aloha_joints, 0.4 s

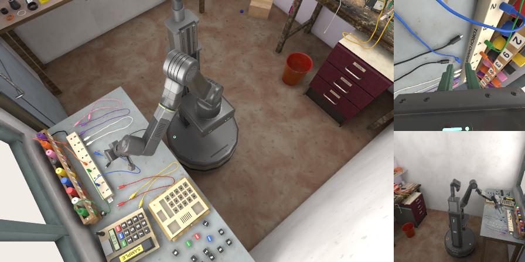R joints 73 33 91 -55 46 -40, 67 -594 84, -46 -50 -73, 19 -86 47, 21. Torso joints 281. Base. Camera 617 -469 1155, -34 23 -91, 60 80 -2
[1.270, 0.577, 1.594, -0.963, 0.800, -0.693, 0.19, 0.281, 0.000, 0.000, 0.000]

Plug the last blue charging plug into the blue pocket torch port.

[1.340, 0.703, 1.487, -0.960, 0.887, -1.285, 0.19, 0.282, 0.000, 0.000, 0.000]
